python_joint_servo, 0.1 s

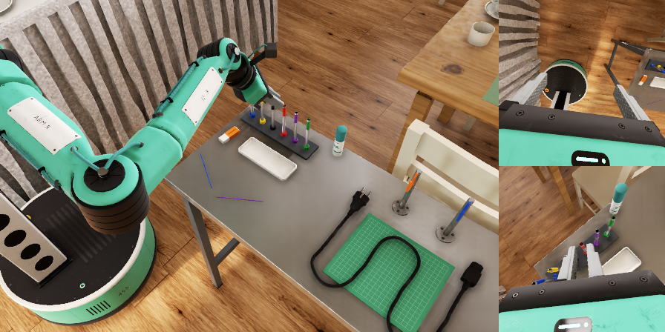R joints -38 86 34 114 53 -65 61, 538 -599 148, 54 -31 -79, -52 -86 -2, 17. L joints 101 -5 -66 65 91 -115 72, 583 -115 391, 0 0 -100, 0 -100 0, 110. Torso joints 596. Camera -11 -1045 821, 42 43 -80, 66 -75 -5
right.servo_j([-0.661, 1.495, 0.594, 1.989, 0.927, -1.139, 1.059])
right.gripper.move(0.017)
left.servo_j([1.771, -0.080, -1.154, 1.136, 1.590, -2.015, 1.264])
left.gripper.move(0.110)
torso.move(0.596)

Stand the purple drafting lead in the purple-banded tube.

right.servo_j([-0.619, 1.475, 0.644, 1.944, 1.127, -1.277, 0.962])
left.servo_j([1.771, -0.081, -1.154, 1.135, 1.589, -2.015, 1.263])
